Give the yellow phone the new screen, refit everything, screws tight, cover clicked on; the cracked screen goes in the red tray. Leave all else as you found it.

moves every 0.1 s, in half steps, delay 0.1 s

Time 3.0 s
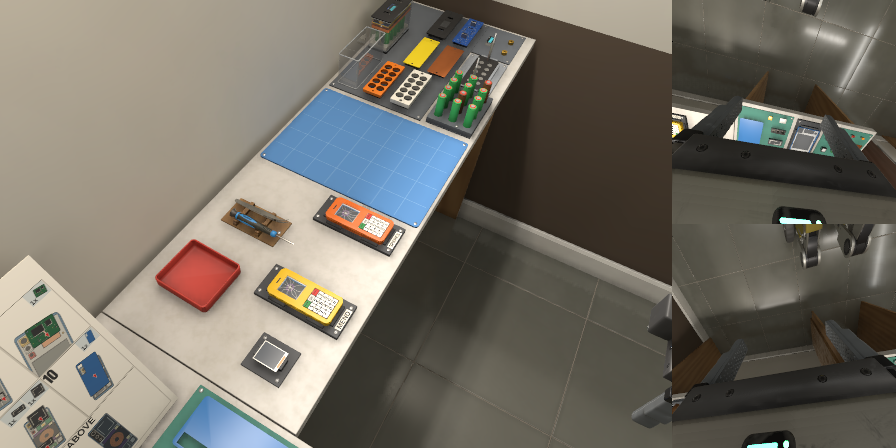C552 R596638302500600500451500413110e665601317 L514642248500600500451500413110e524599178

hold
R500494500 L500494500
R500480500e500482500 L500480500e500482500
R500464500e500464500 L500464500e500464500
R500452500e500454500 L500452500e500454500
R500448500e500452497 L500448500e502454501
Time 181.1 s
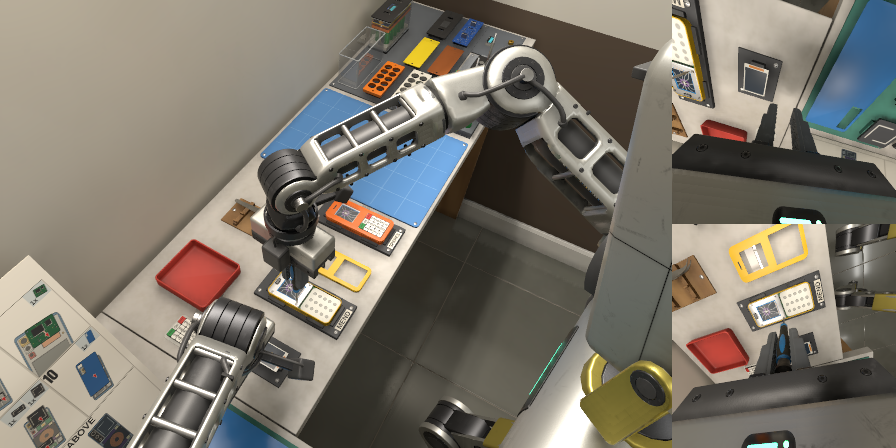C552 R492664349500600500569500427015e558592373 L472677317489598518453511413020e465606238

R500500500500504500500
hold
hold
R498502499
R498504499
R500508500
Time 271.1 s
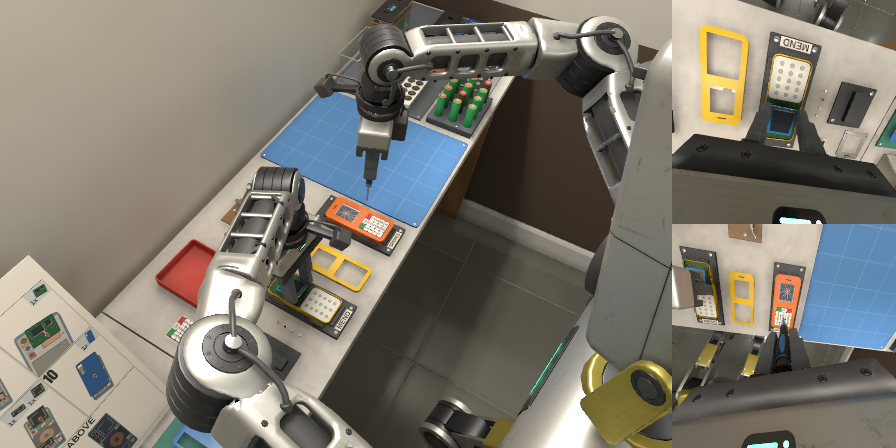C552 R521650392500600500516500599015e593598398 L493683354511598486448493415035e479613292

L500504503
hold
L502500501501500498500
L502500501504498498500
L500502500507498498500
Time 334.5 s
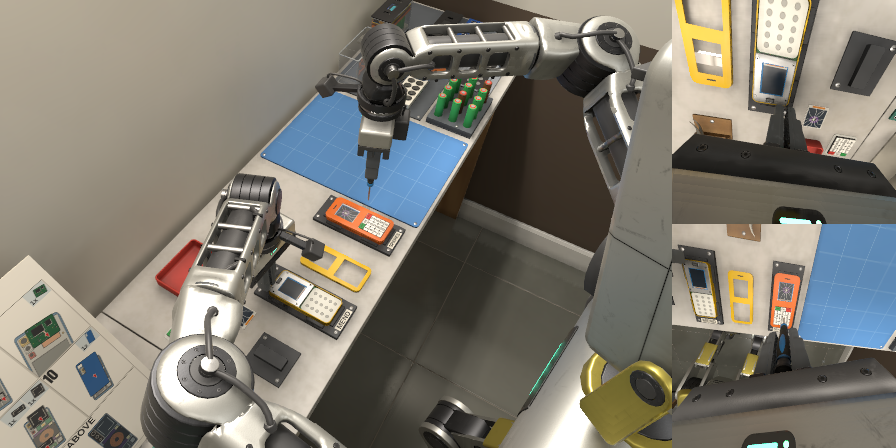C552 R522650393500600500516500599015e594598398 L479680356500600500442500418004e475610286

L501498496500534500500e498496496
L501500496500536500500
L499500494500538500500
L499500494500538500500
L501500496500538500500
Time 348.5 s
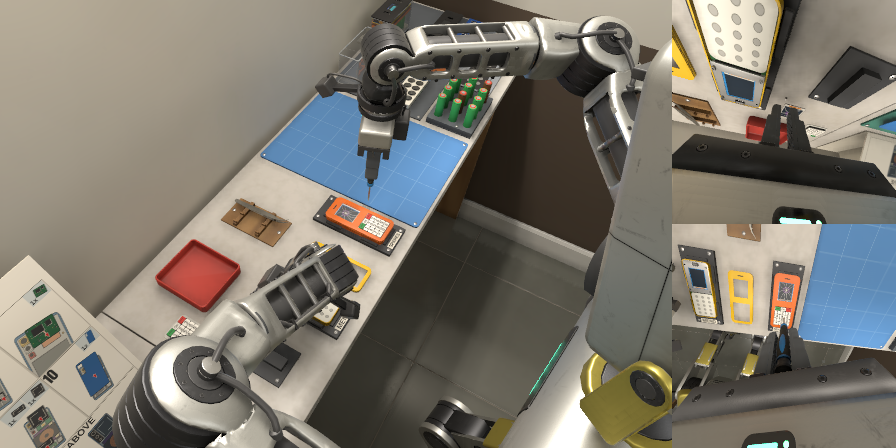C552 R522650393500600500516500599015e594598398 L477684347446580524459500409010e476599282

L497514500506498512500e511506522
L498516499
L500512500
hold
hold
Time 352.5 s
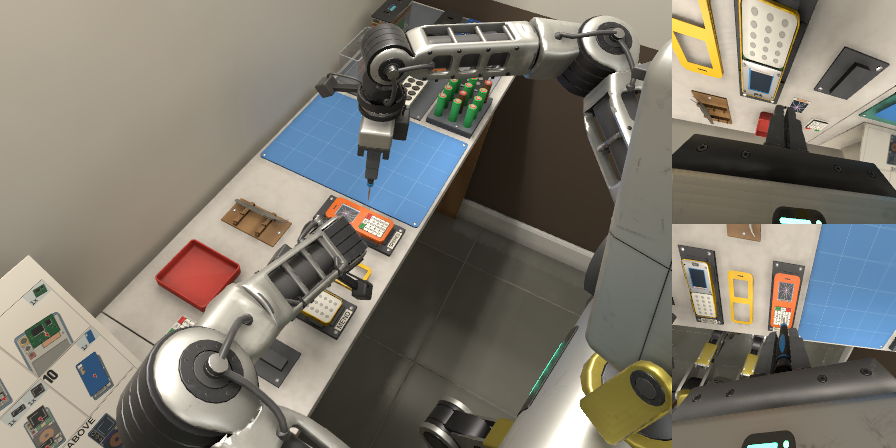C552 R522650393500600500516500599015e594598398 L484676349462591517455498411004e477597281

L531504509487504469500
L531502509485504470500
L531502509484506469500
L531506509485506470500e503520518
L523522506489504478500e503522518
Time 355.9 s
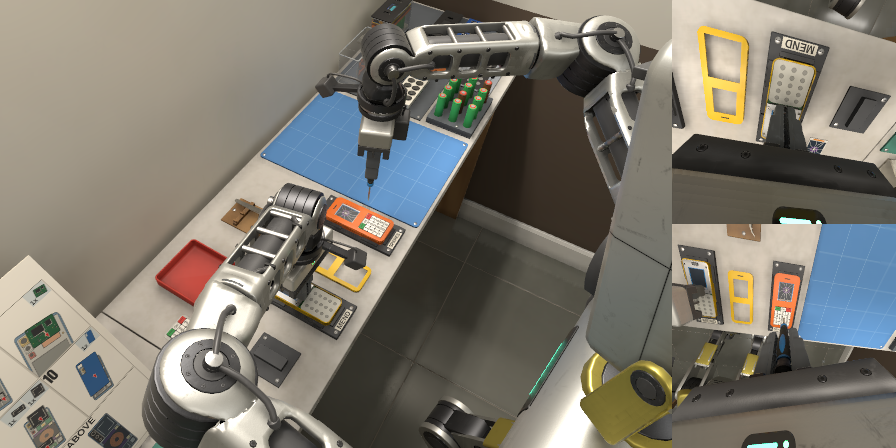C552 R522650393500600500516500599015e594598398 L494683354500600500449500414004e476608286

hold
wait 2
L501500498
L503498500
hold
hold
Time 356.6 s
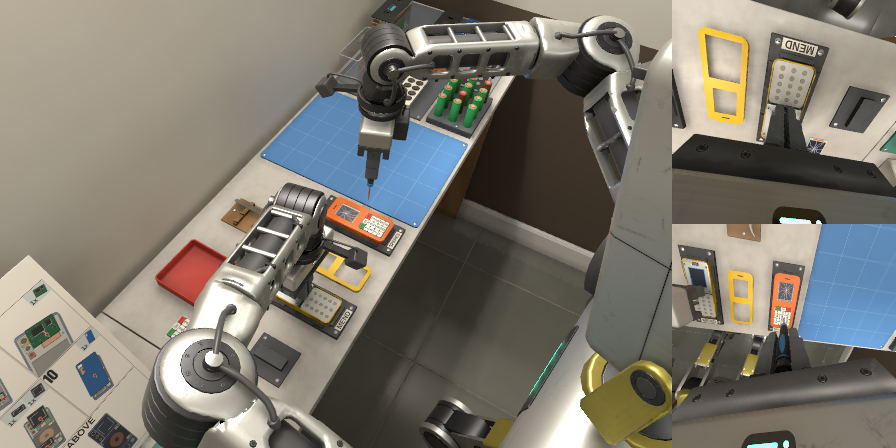C552 R522650393500600500516500599015e594598398 L494683354500600500449500414003e476608286

hold
L500500500500500500506
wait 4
L500492500
L494484501
L469484503
L443492508
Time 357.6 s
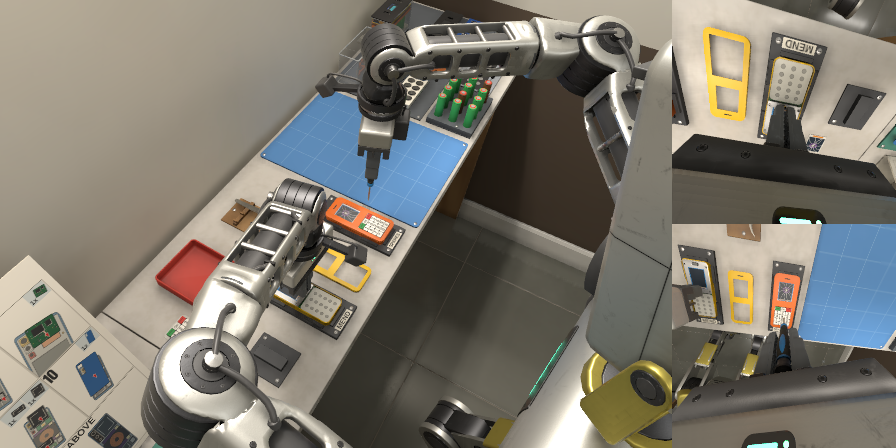C552 R522650393500600500516500599015e594598398 L492680354500600500449500414003e476608286

L434506509
L443514508
L468510505
L489504501
hold
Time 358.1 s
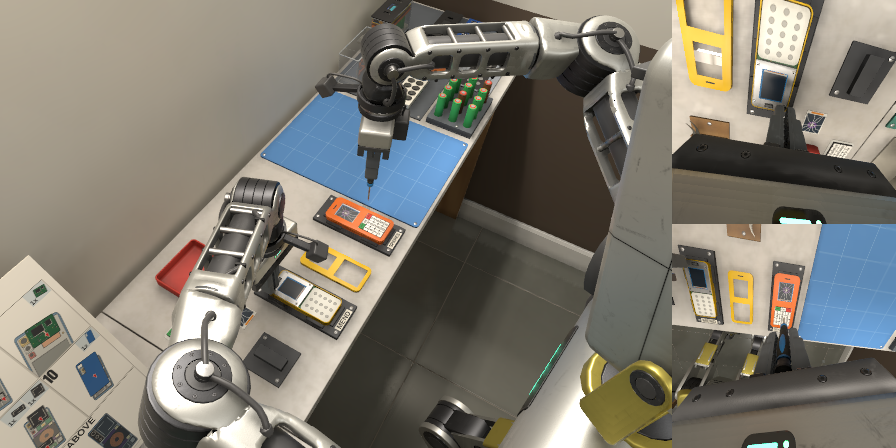C552 R522650393500600500516500599015e594598398 L480682355500600500449500414003e474611285

hold
hold
L499500502501500498500
L498502503
L498502503500500497500
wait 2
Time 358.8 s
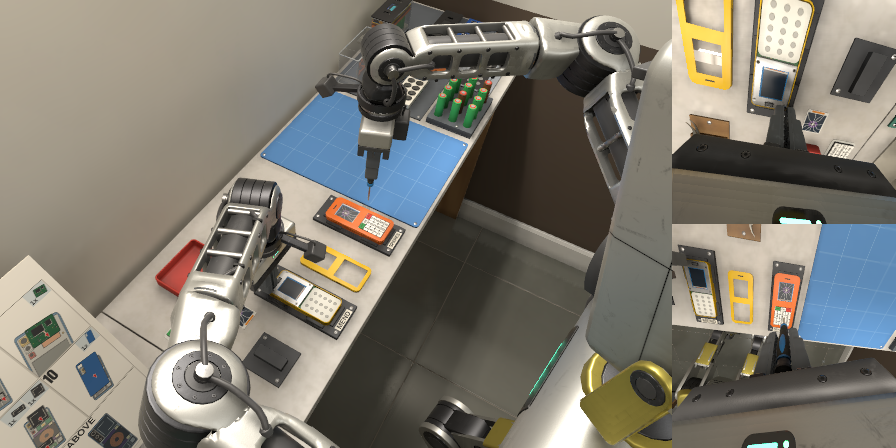C552 R522650393500600500516500599015e594598398 L480682356501600500449501414003e474612285

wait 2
L500502500
L500504500
L500506500
hold
L500504500
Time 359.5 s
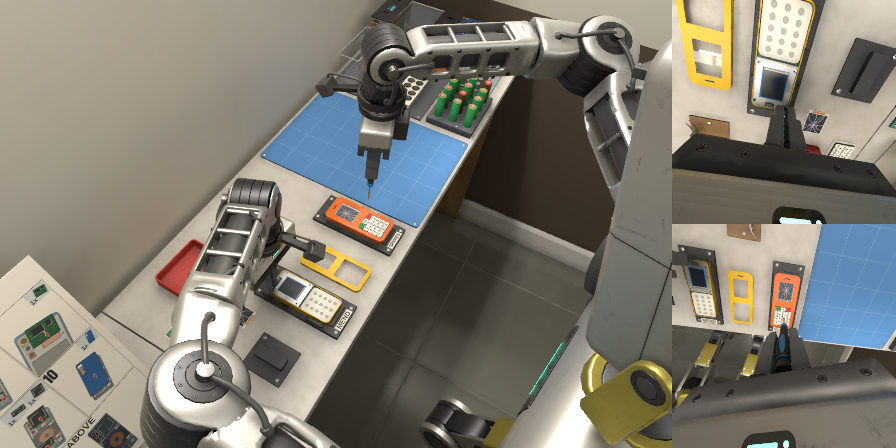C552 R522650393500600500516500599015e594598398 L480683356501600500449501414003e474612285

hold
hold
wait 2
L500506500
hold
hold
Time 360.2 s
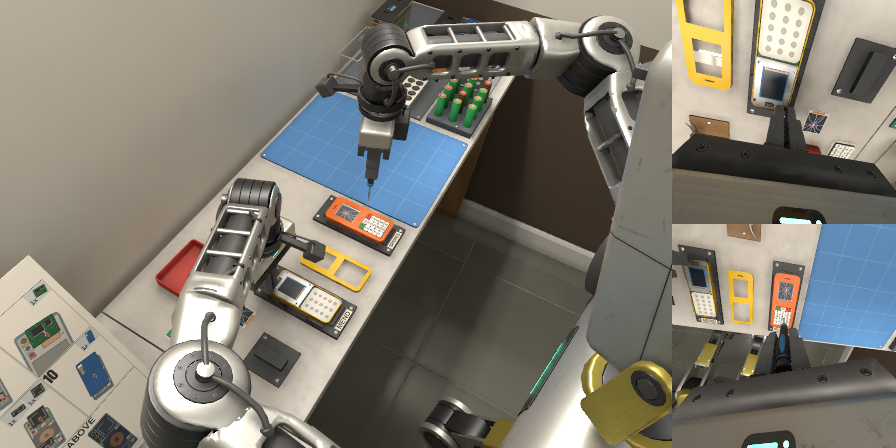C552 R522650393500600500516500599015e594598398 L480683356501600500449501414003e474612285

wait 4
L500504500
L500500500
hold
hold
hold
L498498499
L498498499498500499500
Le505490504
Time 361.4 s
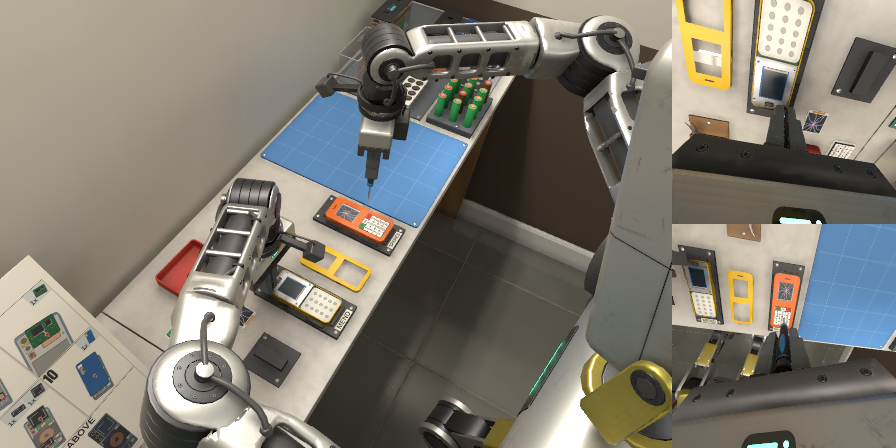C552 R522650393500600500516500599015e594598398 L479682356502600500449501414003e474612285

hold
hold
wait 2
L500498500500498503500
L501498498502498504500
hold
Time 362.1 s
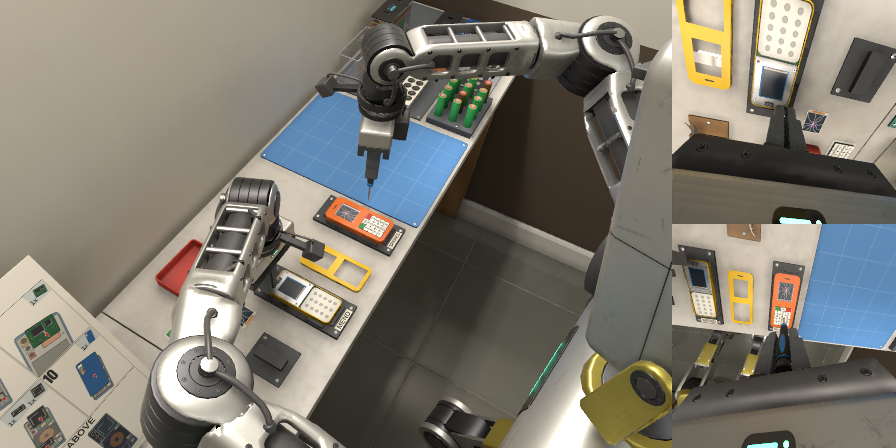C552 R522650393500600500516500599015e594598398 L480682356501600500449500414003e475610286

hold
hold
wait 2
L500502500
hold
L500504500
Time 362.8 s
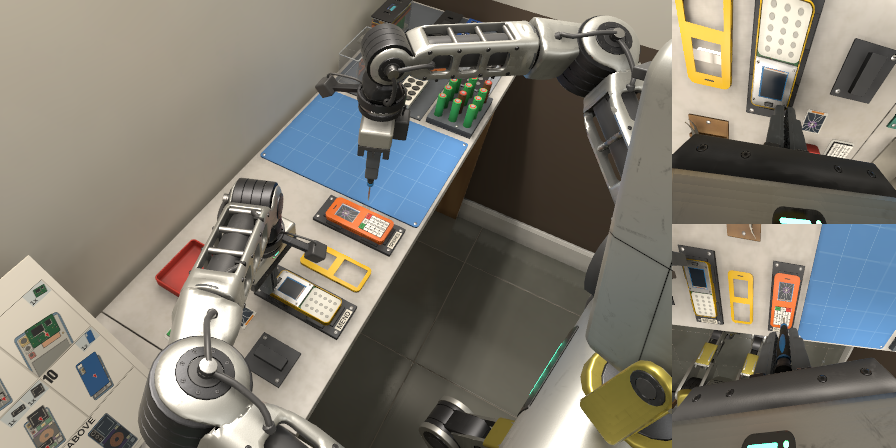C552 R522650393500600500516500599015e594598398 L480682356500600501450500414003e475610285

L500504500
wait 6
L500504500
hold
hold
hold
hold
hold
L500502500
L500498500
hold
hold
hold
L500500503
L500498503497500500500
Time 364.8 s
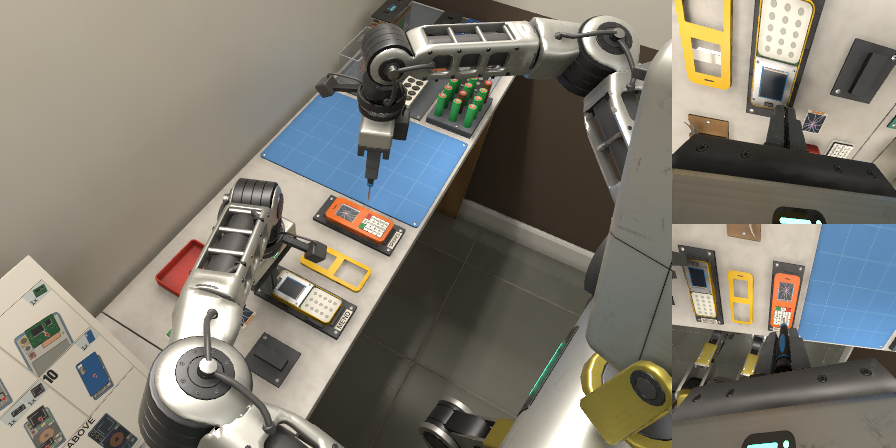C552 R522650393500600500516500599015e594598398 L480682356500600501450500414003e475610286

hold
hold
hold
L502500501
hold
hold
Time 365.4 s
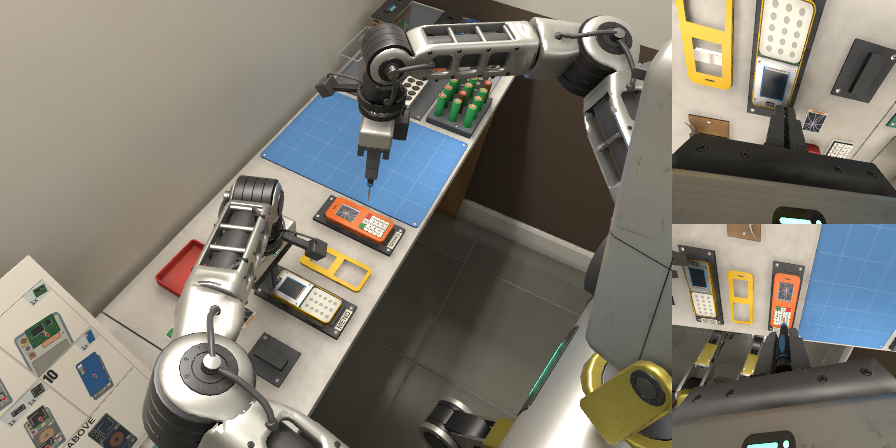C552 R522650393500600500516500599015e594598398 L480682356500600499449499414003e475611286

hold
L500502500
L500504500
L500504500
L500504500
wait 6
L500504500
hold
hold
hold
hold
hold
L500502500
L500500500
L500498500
hold
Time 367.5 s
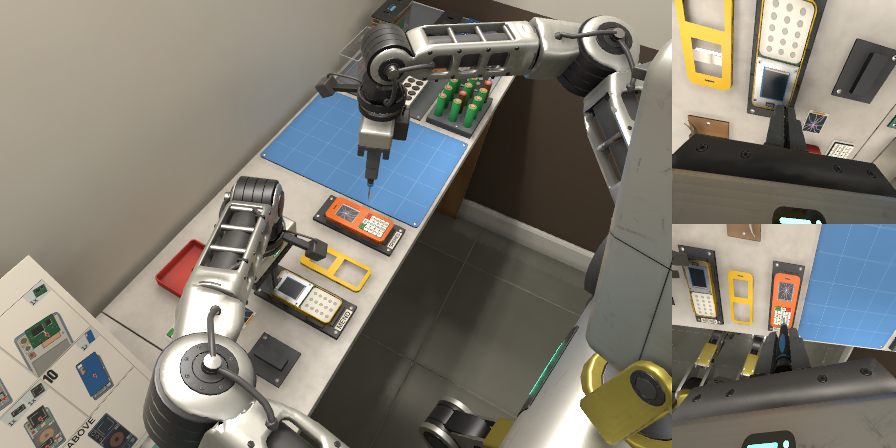C552 R522650393500600500516500599015e594598398 L480683356500600499449499414003e475611286

hold
hold
L498500499501500498500
L496498499502500497500
hold
hold
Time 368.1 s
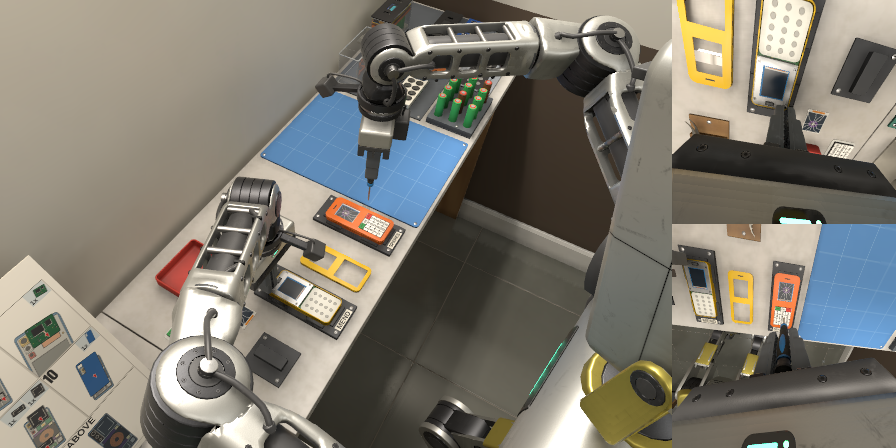C552 R522650393500600500516500599015e594598398 L479682356501600500449501414003e475611286

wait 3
L500500500499500504500
L500500500498500506500
L503500500499500504500
L500500500
hold
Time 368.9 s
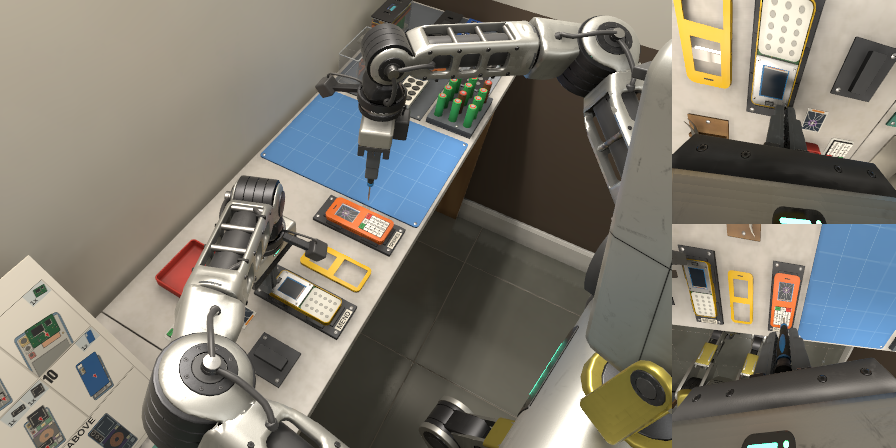C552 R522650393500600500516500599015e594598398 L480682356498600500449499414003e475610286

hold
hold
L500500500501500498500
L500502500502500497500
hold
hold
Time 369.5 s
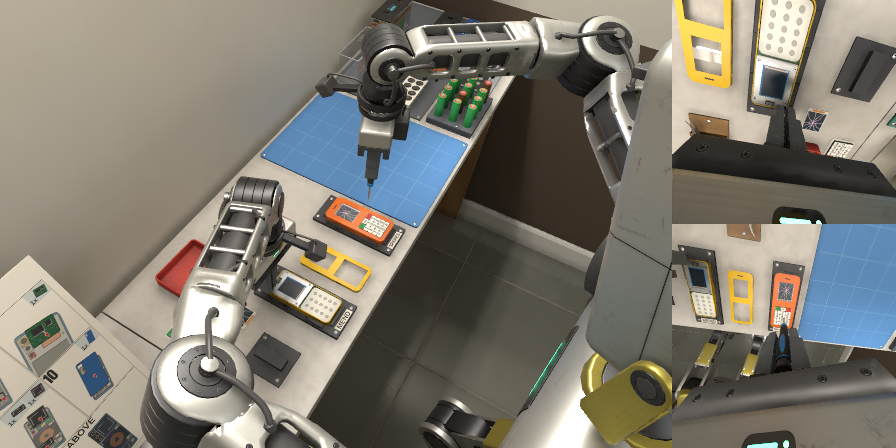C552 R522650393500600500516500599015e594598398 L479682356500600501450501414003e475611286

hold
hold
L500500500
hold
hold
L500502500
L500504500
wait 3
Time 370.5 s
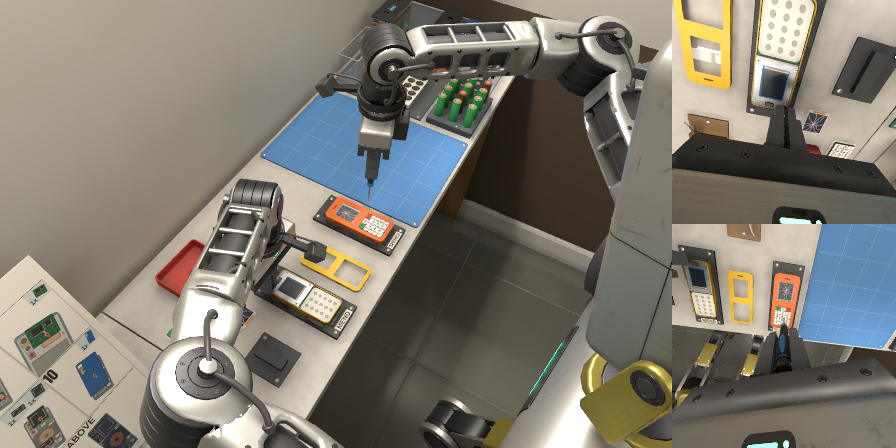C552 R522650393500600500516500599015e594598398 L479683356500600501449501414004e475611286

hold
hold
L500500500500500500509
hold
hold
L500500500500500500509
hold
hold
L500500500500500500510
L500500500500500500505
L500500500500500500497
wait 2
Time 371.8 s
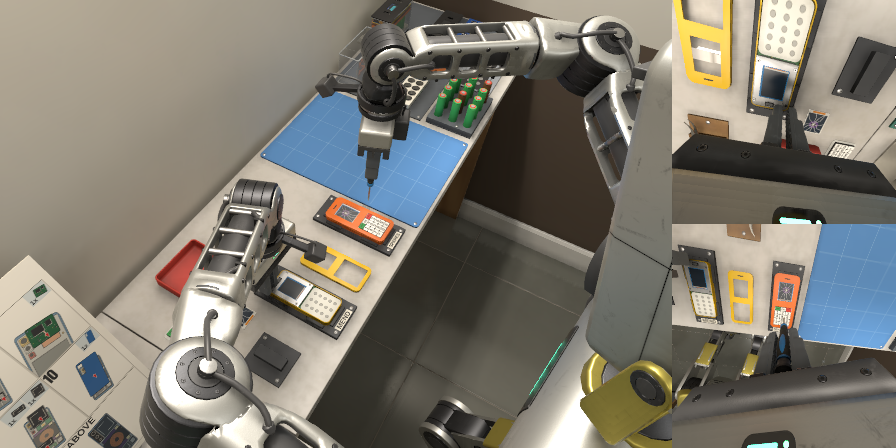C552 R522650393500600500516500599015e594598398 L479683356500600501449501414011e475611286

L500500500500500500497
L500496500
L500490500500500500504
L500490500
hold
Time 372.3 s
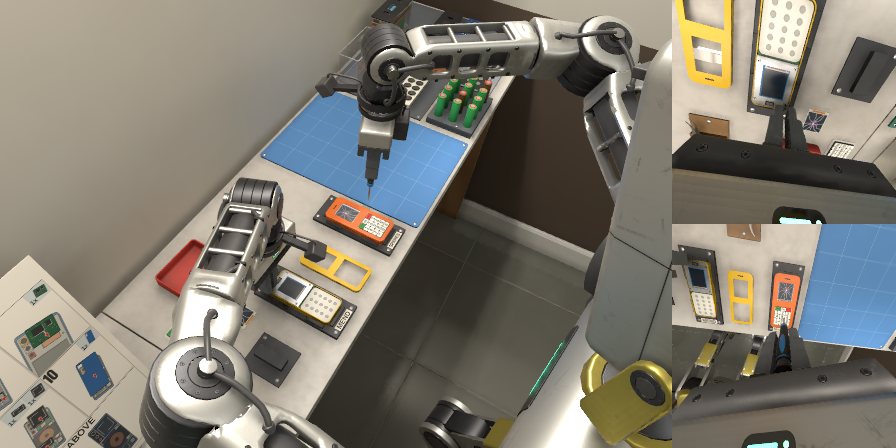C552 R522650393500600500516500599015e594598398 L479682356500600501449501414008e475610285

hold
L500500500
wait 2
R478506470500496500500 L499476492
R455512438500490500500 L496454479502500501512
R441516417500486500500e435492476 L489458450507498503500
R438518414499482502500 L484480421511496506500
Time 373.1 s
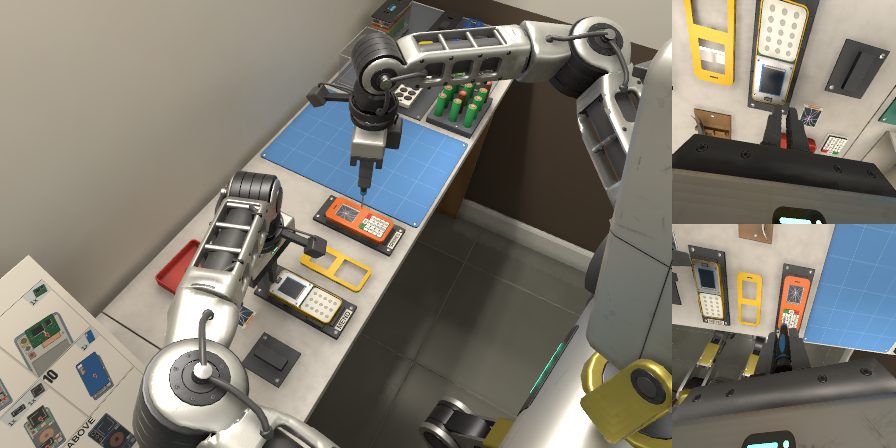C552 R516652384500600500511500599015e585597395 L479675353499600502450501414020e472606279

R438518412500480500500 L482492404512496507500
R436520413500480500500 L482498401512498507500e472484385
R443522421500480503500 L482500401512498507500e481488383
R454528435500480503500 L482502404511498506500e489498386
R472534462500484500500 L486512422509498505500
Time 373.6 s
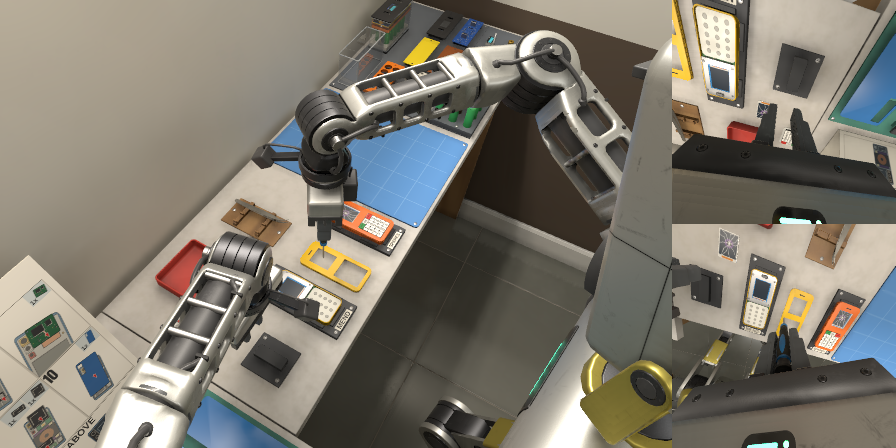C552 R500658362500600500493500600015e567599385 L474674327492599514452508413020e465602248

R487538484500488500500 L491520444507498503500
R497526498 L495516471
R500510500
hold
hold
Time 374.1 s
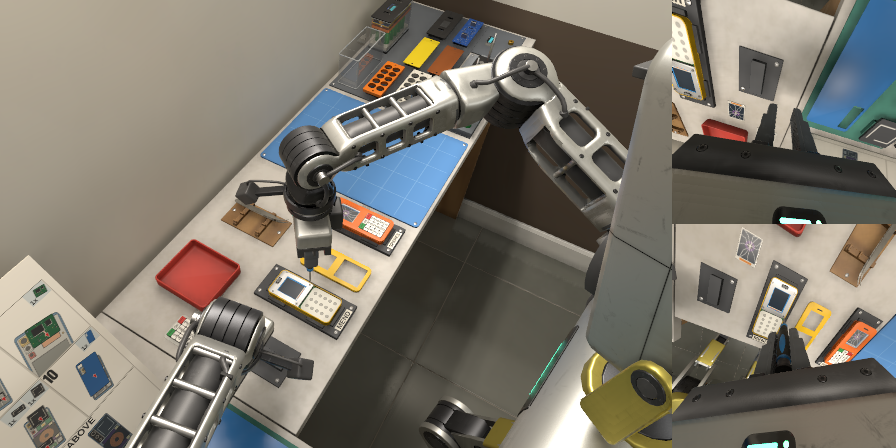C552 R497664358499600500486500599015e564601385 L472677317490598518453511413020e465605239

R500500500500454500500
R500500500500410500500
R500500500500392500500
R499500502500392500500
R499500502500392500500e499508502
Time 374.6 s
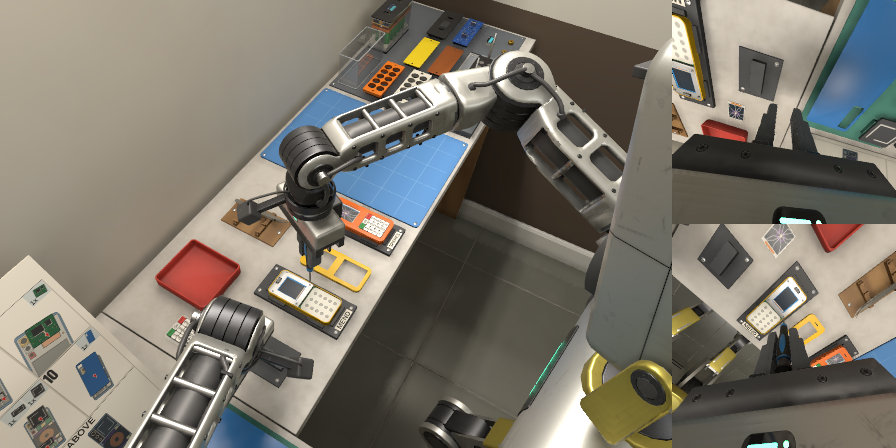C552 R497664358499600500431500572015e564605386 L472677317490598518453511413020e465605239

R500500500500392500500
R500500500500392500500
R500500500501392498500
R499500502501392498500
R498500499500390500500
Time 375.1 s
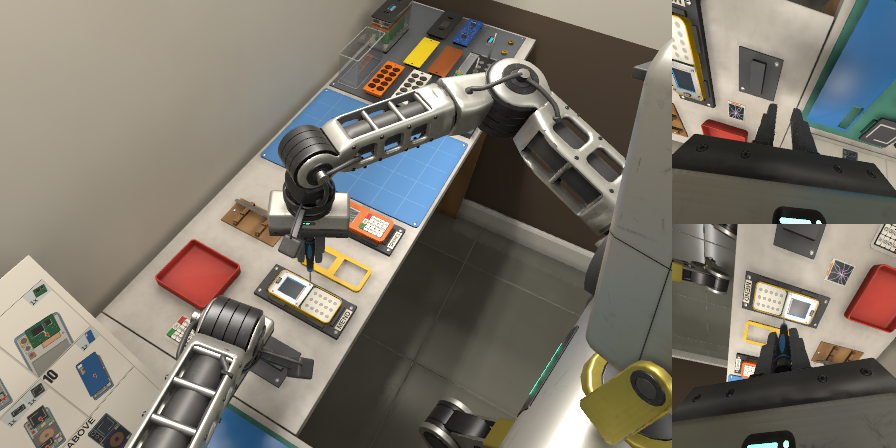C552 R497664358500600500402500482015e563608386 L472677317490598518453511413020e465605239

R500502500500390500500
R500500500500390500500
R501500498500392500500
R500500500500392500500e502502501
R501502498500390500500
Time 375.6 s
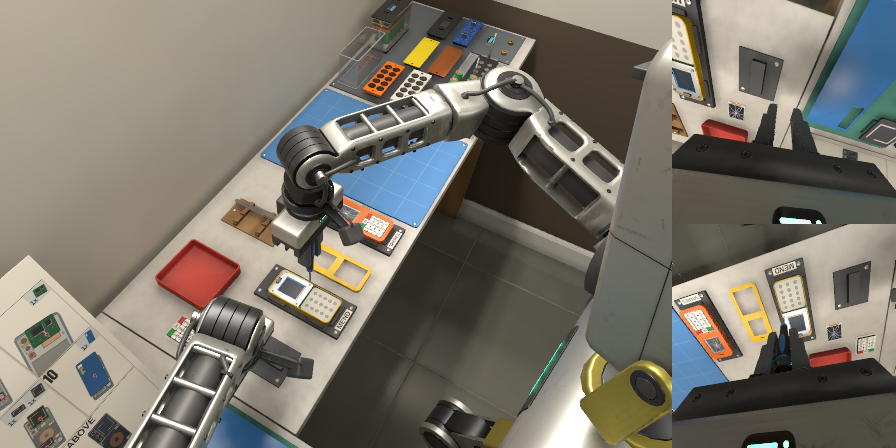C552 R497664358500600500463500407015e563611387 L472677317490598518453511413020e465605239

R500500497500398500500
R500500500500436500500
R500500500500476500500
hold
R500500500
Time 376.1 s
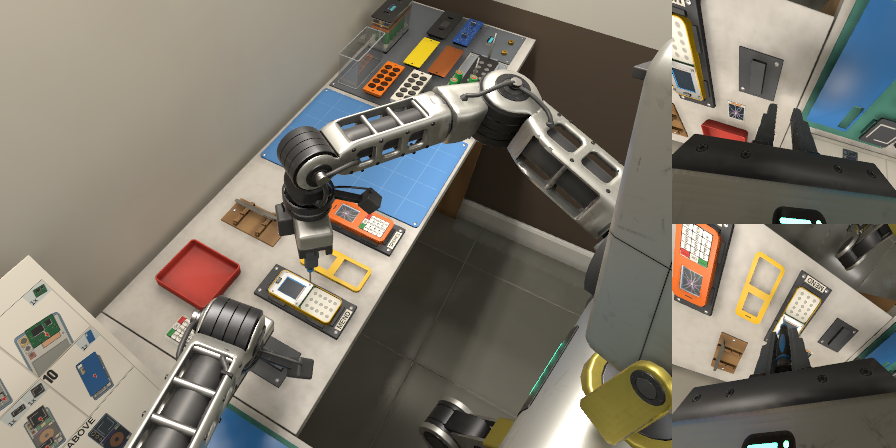C552 R497664358500600500521500402015e563612387 L472677317490598518453511413020e465605239

hold
R500502500
R500504500
R502506501
R502506501500508500500
R500506500500548500500
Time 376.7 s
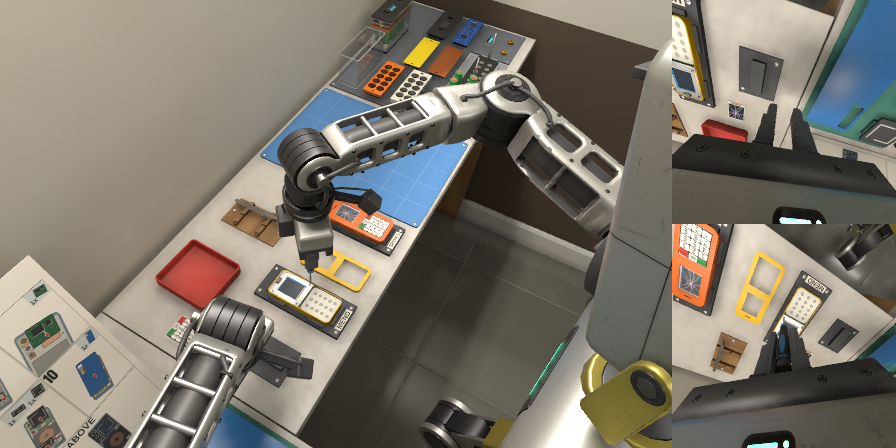C552 R497665358500600500515500401015e563612387 L472677317490598518453511413020e465605239

R500506500501594498500
R500506500501616498500
R500506500500622500500
R500506500500622500500e501490498
R500506500500622500500
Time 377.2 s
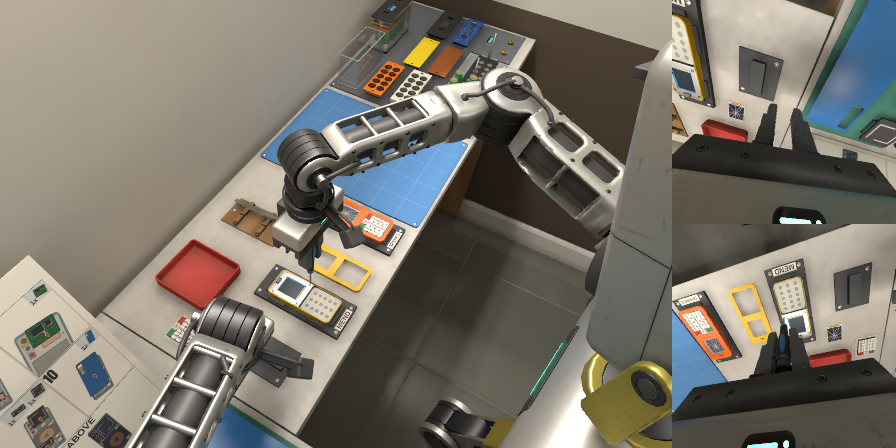C552 R497665358500600500429500430015e563610387 L472677317490598518453511413020e465605239

R500506500500622500500
R499506502500622500500e502486497
R500506503500622500500
R500506503500622500500
R502506501500622500500
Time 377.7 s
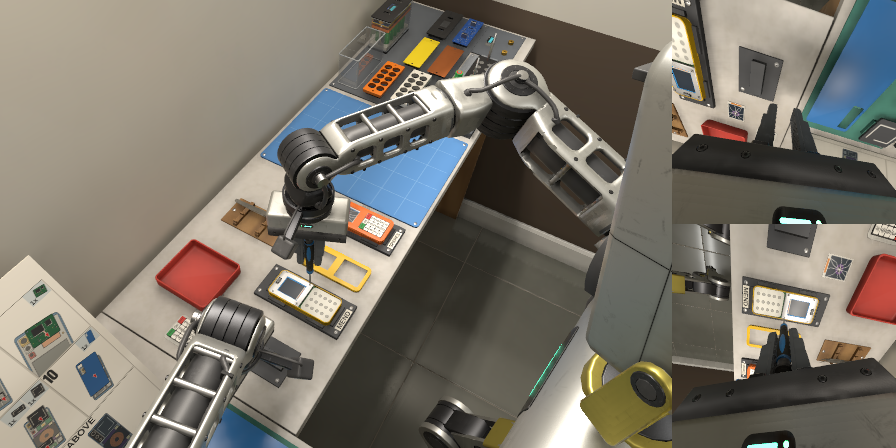C552 R497665358500600499405500533015e564607386 L472677317490598518453511413020e465605239

R500506500500624500500
R500506500501624498500e498484493
R499506502501622498500
R500506503500622500500
R502506501500622500500e501480493
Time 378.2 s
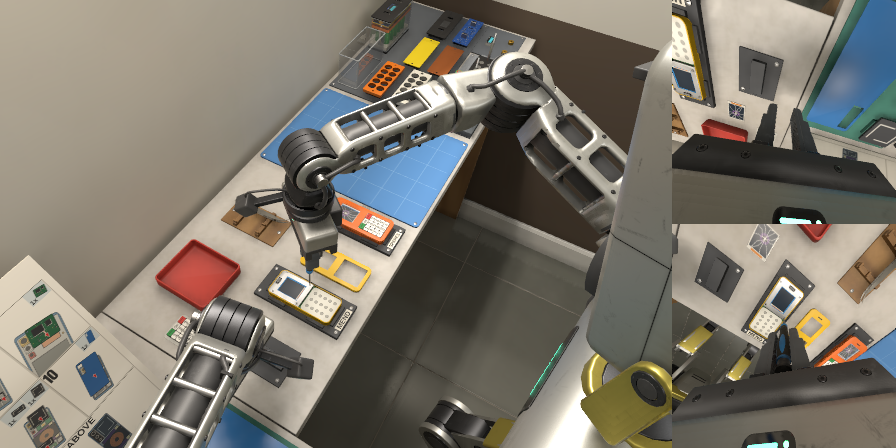C552 R497665358499600499488501599015e564603385 L472677317490598518453511413020e465605239

R502506501501622498500
R502506501501622498500
R502506501501622498500
R502506501501622498500
R502506501501622498500
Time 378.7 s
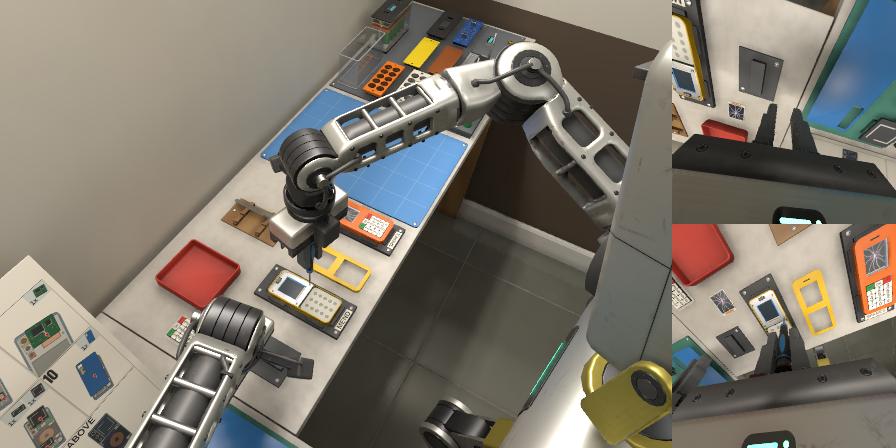C552 R497665358499600500589501546015e564598383 L472677317490598518453511413020e465605239

R502506501501622498500e497476485
R502506501501622498500
R502506501501622498500
R502506501500622500500
R500506500498614499500
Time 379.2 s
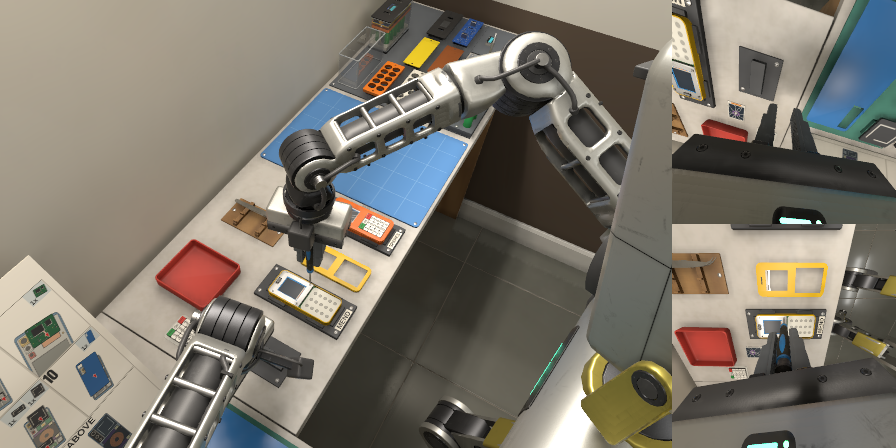C552 R497665358500600500587501450015e564592379 L472677317490598518453511413020e465605239

R500506500500574497500
R500506500501528498500
R500506500500506500500
hold
hold
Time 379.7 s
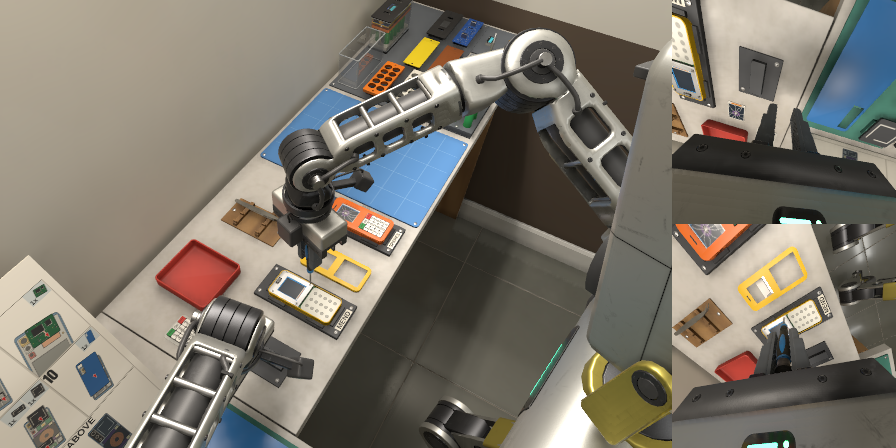C552 R497665358500600500566500425015e563590378 L472677317490598518453511413020e465605239

R500500500
R500496500500492500500
R500494500500450500500
R501496498500406500500
R500500500500386500500e503516512
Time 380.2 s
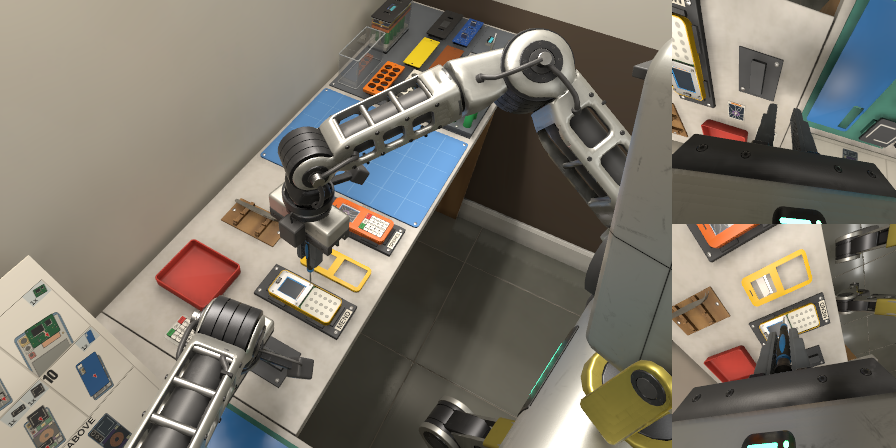C552 R497664358500600500588500452015e564592379 L472677317490598518453511413020e465605239

R500500500500382500500
R500500500500380500500
R502500501500380500500
R500500500500380500500
R500500500500380500500
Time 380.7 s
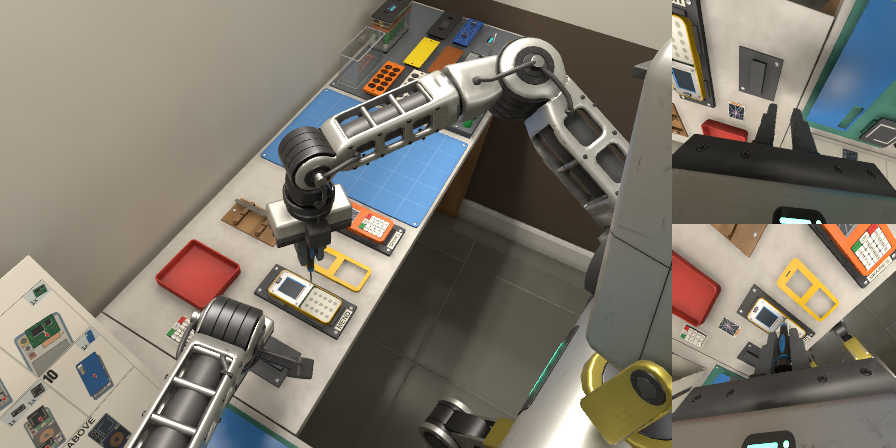C552 R497664358500600500583500556015e564597383 L472677317490598518453511413020e465605239

R500502500500380500500
R500500500499380502500
R500500500499380502500e502512507
R500500500500380500500
R498500499500380500500
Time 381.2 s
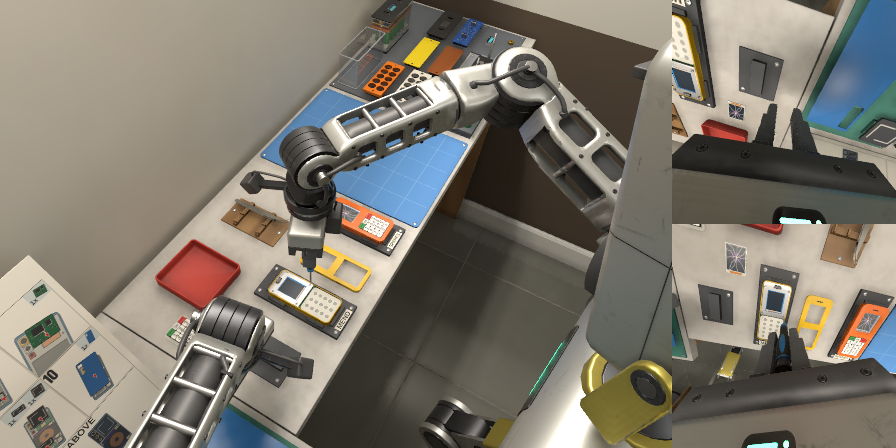C552 R497664358500600500487500599015e564602385 L472677317490598518453511413020e465605239

R498500499500380500500
R500500500500380500500
R500500500500380500500
R500500500500382500500
R500500500500382500500
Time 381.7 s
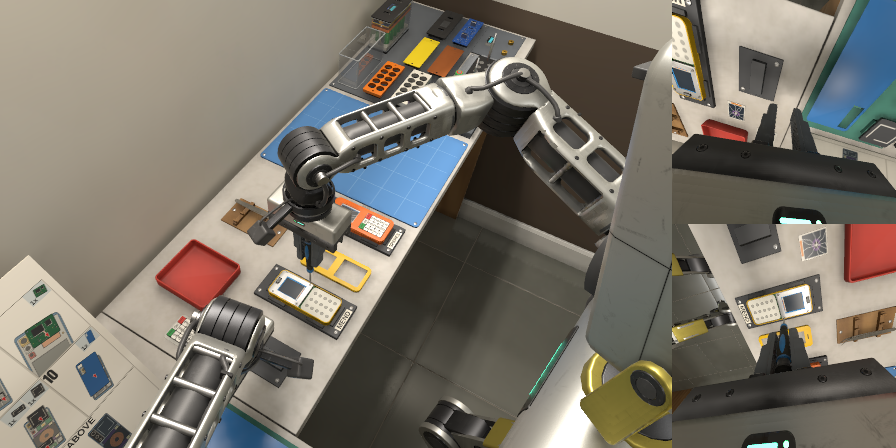C552 R497664358500600500406500534015e564607386 L472677317490598518453511413020e465605239

R500500500500380500500e500510503
R502500501500380500500
R500500500500380500500
R501502498500380500500
R501500498500380500500
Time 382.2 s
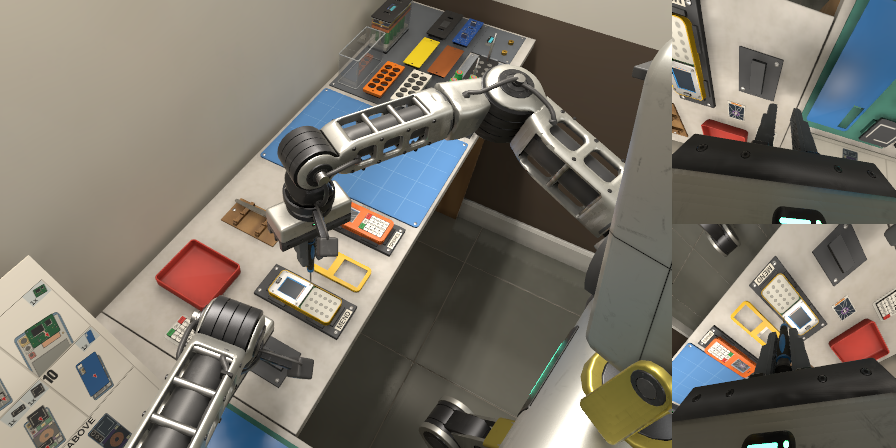C552 R497664358500600500428500431015e563610387 L472677317490598518453511413020e465605239

R500498500500380500500e502504501
R500500500500380500500
R500500500500388500500
R500500500500428500500 L500500500
hold
